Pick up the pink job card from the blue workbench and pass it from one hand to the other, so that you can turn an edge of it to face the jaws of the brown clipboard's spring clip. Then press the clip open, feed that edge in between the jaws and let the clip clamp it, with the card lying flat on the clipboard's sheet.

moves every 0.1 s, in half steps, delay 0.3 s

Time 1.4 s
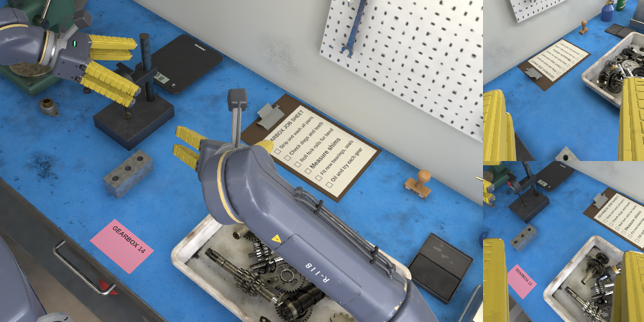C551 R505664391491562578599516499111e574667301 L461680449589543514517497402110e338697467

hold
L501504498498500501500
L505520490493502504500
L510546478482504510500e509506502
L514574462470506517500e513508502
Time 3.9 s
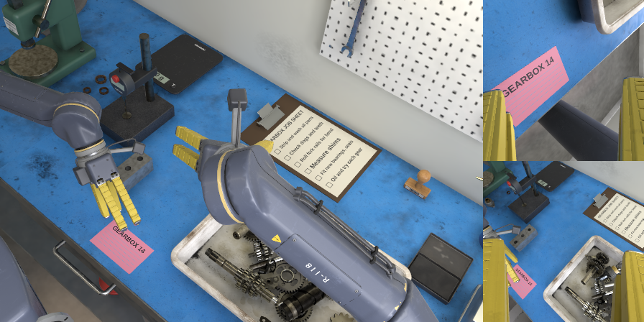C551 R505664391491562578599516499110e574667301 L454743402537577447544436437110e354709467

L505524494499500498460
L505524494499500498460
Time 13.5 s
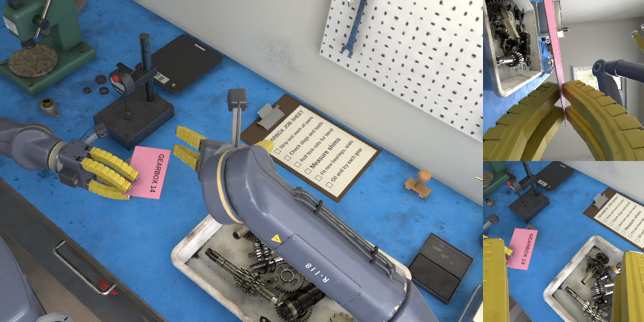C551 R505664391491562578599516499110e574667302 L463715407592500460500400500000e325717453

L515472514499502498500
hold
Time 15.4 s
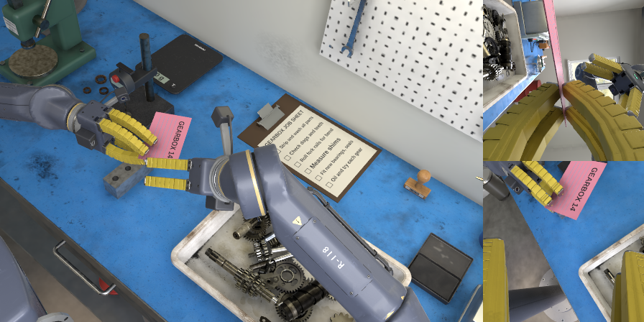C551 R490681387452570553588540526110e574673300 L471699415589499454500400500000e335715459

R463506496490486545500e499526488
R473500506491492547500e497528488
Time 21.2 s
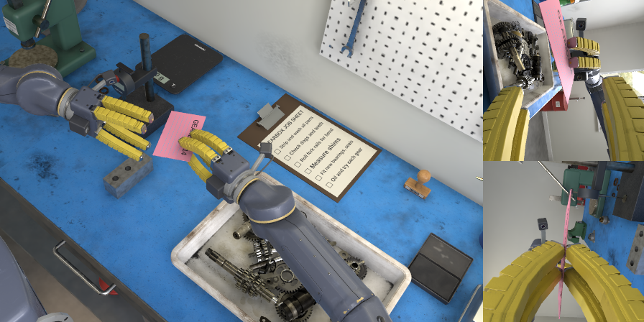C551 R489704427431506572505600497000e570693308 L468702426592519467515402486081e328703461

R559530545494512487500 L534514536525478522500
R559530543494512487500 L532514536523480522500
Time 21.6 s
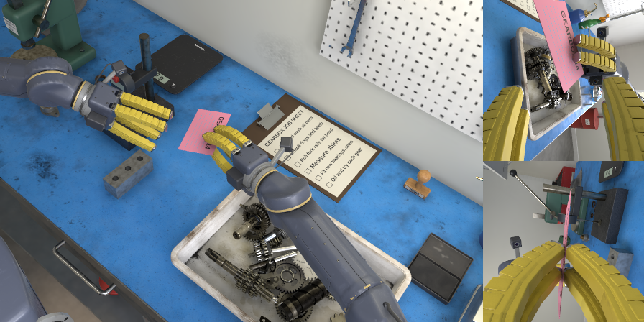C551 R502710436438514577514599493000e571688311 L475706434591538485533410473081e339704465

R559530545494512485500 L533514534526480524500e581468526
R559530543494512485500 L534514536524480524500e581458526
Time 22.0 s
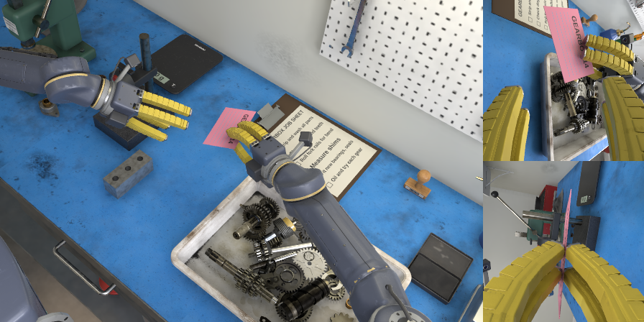C551 R516717447448524582523596486000e570682318 L483709442583555509554424463081e358700472

R532514522498508492500 L517506516512490513500e543430519
R524510516498506494500 L513504509509492510500e533400519
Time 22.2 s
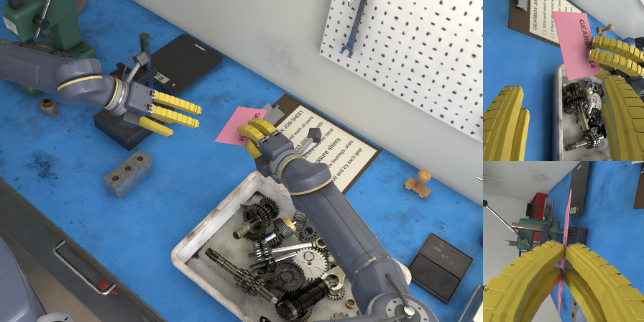C551 R521720450451528583526595484000e570681319 L485710445579559517561430462081e362697473

R522510517496506495500 L511506509509492508500e534376517
R522512517496504495500 L510506512509494508500e538368508
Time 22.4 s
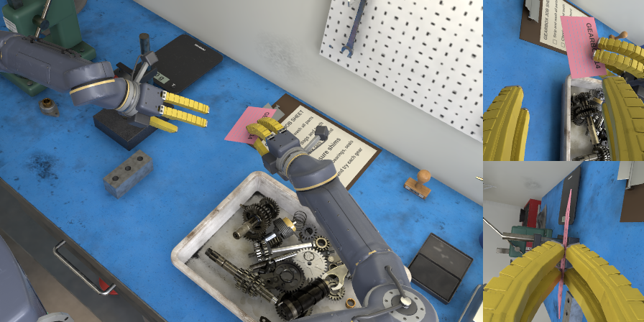C551 R525722453455530584529594482000e569680322 L488711448574563524567436461081e369692475

R522514518498504494500 L511506516509492510500e549364498
R532516522498506494500 L515508521510490514500e565366487
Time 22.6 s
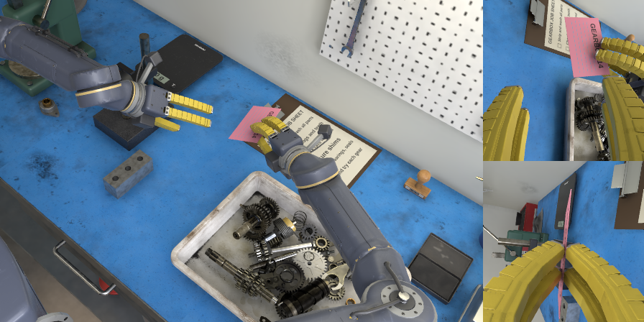C551 R528723455457532585530593480000e569679324 L489712449572564529569440461081e373682477

R537518525496508493500 L518508524513488517500e573390480
R540518530495510491500 L520510525515488516500e575424478
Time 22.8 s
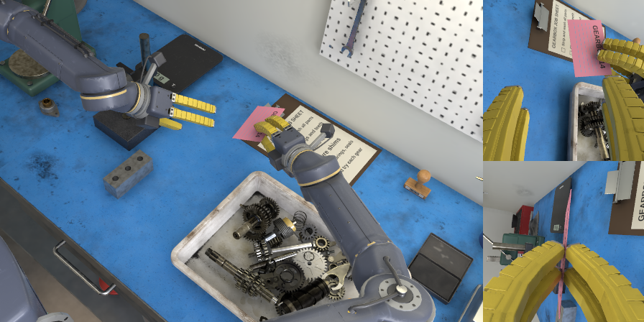C551 R530724457459533585532592479000e568678325 L491712450569564533572443460081e377668478

R548524536495510489500 L529514533518488520500e582446475
R558528541494512487500 L538522545521488521500e584466475
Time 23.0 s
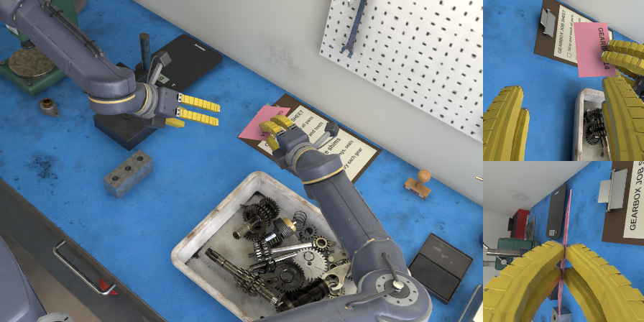C551 R534726460462535585533592478000e567679327 L493713453565566539576448461081e384653477

R561532544494512487500 L551532558518496520500e572492481
R555530544494512487500 L557540566516504518500e557514487
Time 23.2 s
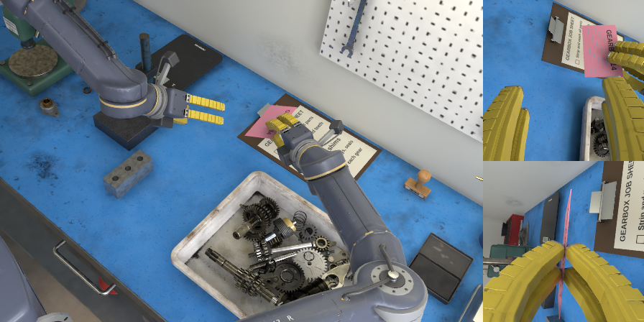C551 R538728463466538586536590475000e566677330 L495714456559567545581455461081e392645475

R545536541495510489500 L561544574513508517500e551524489
R534540538498508492500 L563544573513508517500e552528487
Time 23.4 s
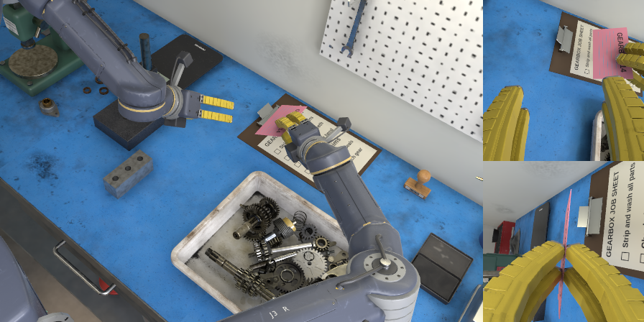C551 R545732468471541586539588471000e565677335 L500717461552568553585465461081e401641472

R518546534 L563544573515508516500e554532486
R507548531 L563546573515510516500e558536483
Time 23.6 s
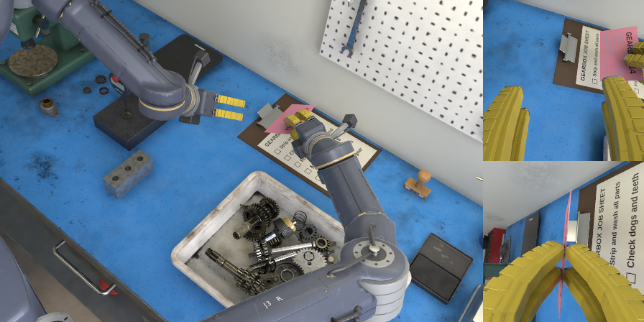C551 R551735472476544587541585468000e562677340 L506722469548568555587473458081e407642471

R503548530 L561546574513510517500e556544483
R502546529 L558542570513508515500e551552483
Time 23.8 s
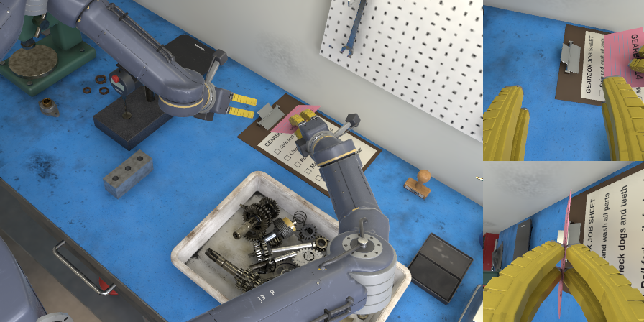C551 R554740476478545587542584467000e559680344 L513726477545568557587481454081e413645469

R501538525 L548536557512506511500
R501526516 L534526538509506508500
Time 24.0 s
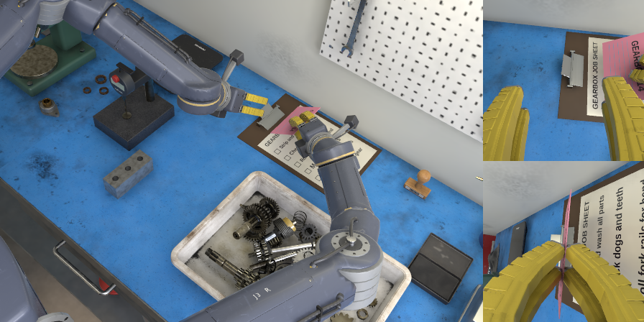C551 R554745480479545587542584467000e556685348 L520731485543568560586489450081e419648467

R500512508 L518514518
hold
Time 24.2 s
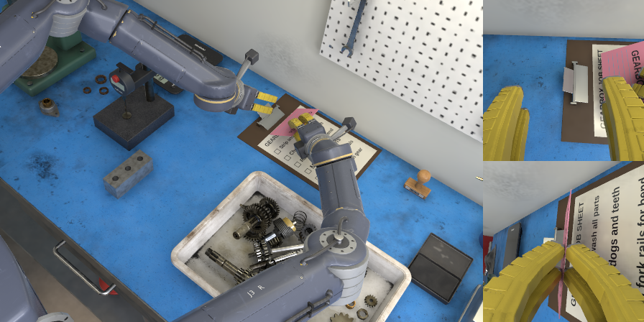C551 R555750483479545587542584467000e552691352 L526735493540568562585496448081e425653465

hold
hold
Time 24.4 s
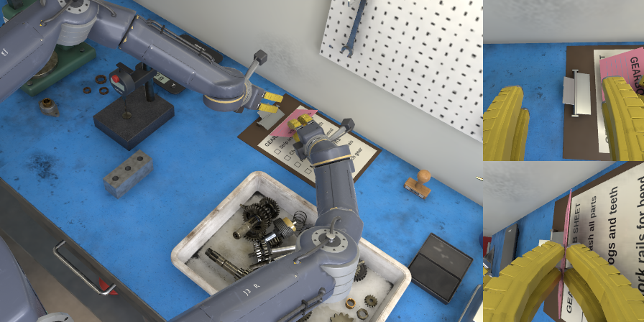C551 R555752484479545587542584467000e549694354 L529737496540567563584500446081e429657464

R499500498 L504506505498500501460
R499500496 L506514513497500503460
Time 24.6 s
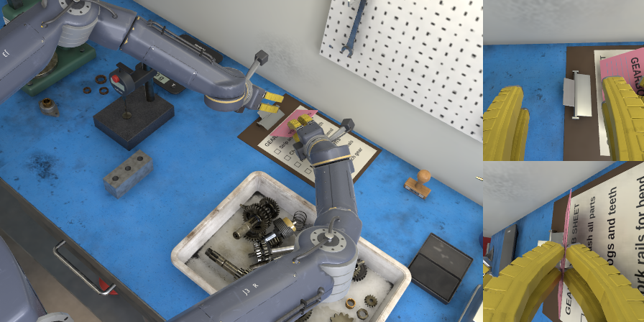C551 R555752484479545587542584467000e549694355 L529738496540567563584500446081e430658463

R499502496 L510522518497500503460
R498504501 L510526520495500504500
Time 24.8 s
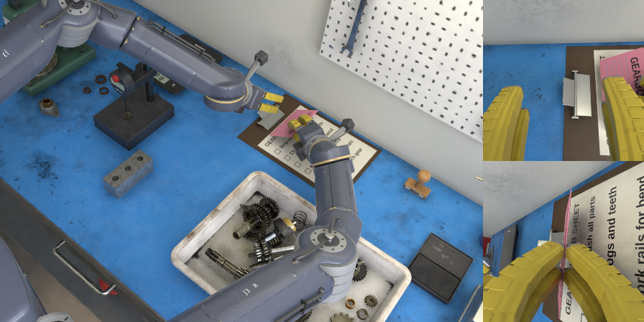C551 R555752484479545587542584467000e549694355 L529738496540567563584500446081e429658463

R497504503 L511528522495500504460
R495504504 L511526524495500504460
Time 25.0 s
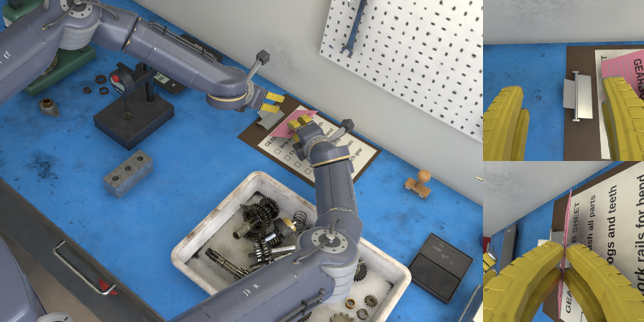C551 R555752484479545587542584467000e549694354 L530740498539568562584500446081e430659463

R497504503 L511528524493500504460
R497504503 L513526523494502502460
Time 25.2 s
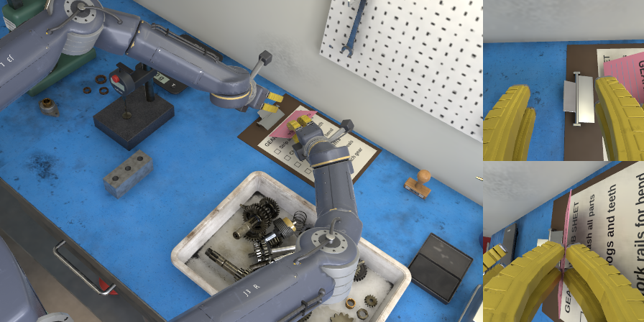C551 R554753484479545587542584467000e549694354 L532742500538570560584500446062e431662463

R495504504 L510530520494500502460
R495504504 L507532517496500501463
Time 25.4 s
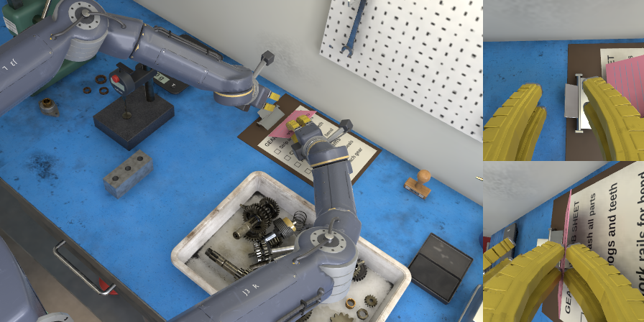C551 R554753485479545587542584467000e549695355 L533746504537573558584500446043e434667461

R495504504 L505538509
R495502504 L501542504500500500500
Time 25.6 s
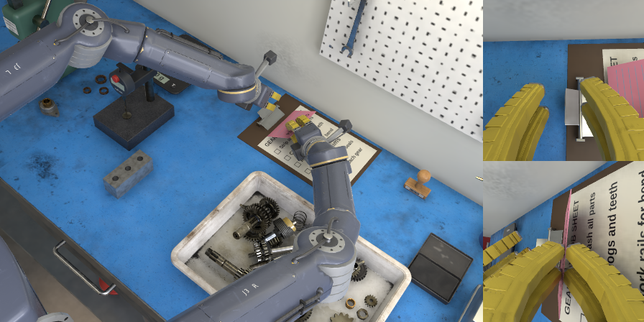C551 R553754485479545587542584467000e548695355 L534749506537574557584500446032e434668461

R495504504 L500546500
R497504503 L498554499
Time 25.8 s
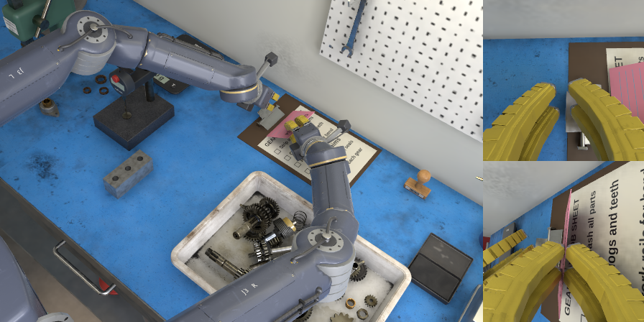C551 R553754485479545587542584467000e548696355 L535752507536575556584500446006e436672460

L497558497
R499504504 L498560492
